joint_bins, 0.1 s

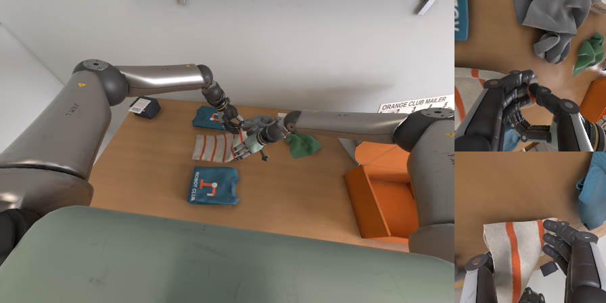R joints 83 30 -114 93 -31 7 10, 539 0 864, 5 57 -82, -79 53 32, 39, tips 0 -29 145, 23 28 146, 0 27 146, -23 27 146. L joints 89 22 -109 72 -46 22 -122, 633 20 927, 1 -50 -87, 1 -87 50, 0, tips 0 7 143, 23 -4 145, 0 -11 147, -23 -5 145. Torso joints 789. Base. Head 7 57. Camera 126 9 1502, 53 7 -84, 13 -99 0

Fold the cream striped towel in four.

128 128 128 127 128 128 129 65 128 130 128 128 127 128 128 126 128 128 126 128 128 128 128 128 128 128 128 0 128 128 128 128 128 128 128 128 128 128 128 128 128 128 128 128 128 128
